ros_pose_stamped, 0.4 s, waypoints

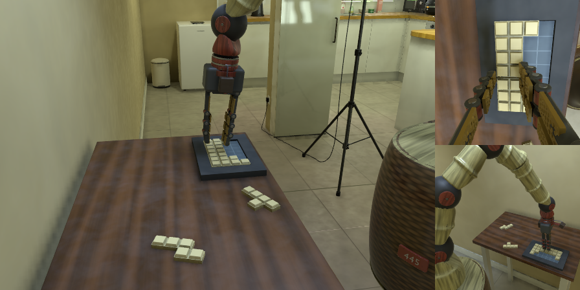R 360 -466 67, 7 -10 -99, -93 36 -10, 36. Camera 825 298 414, -48 -79 -39, -85 52 -1
pose: {position: {x: 0.3604, y: -0.4658, z: 0.0672}, orientation: {x: -0.564, y: 0.823, z: -0.061, w: 0.001}}
gripper: {position: 0.0362}

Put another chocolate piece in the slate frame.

pose: {position: {x: 0.3861, y: -0.3159, z: 0.0778}, orientation: {x: -0.680, y: 0.723, z: -0.123, w: 0.010}}
